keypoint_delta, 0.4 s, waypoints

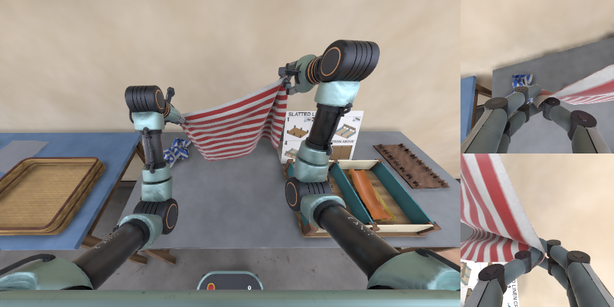R 186 219 524, -15 50 85, 0 -86 51, 0, tips 0 -4 145, 12 3 148, -12 3 147. L -216 375 522, 0 74 67, 95 21 -23, 0, tips 0 4 145, 12 -3 148, -12 1 146. Base. Head 0 48. Camera 727, 0 74 67, 100 0 0

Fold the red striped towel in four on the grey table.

R487461501495479512495477509t500528481i500473484m500476486 L503495507506499502496504497t500472481i500525485m500522486 B500500500
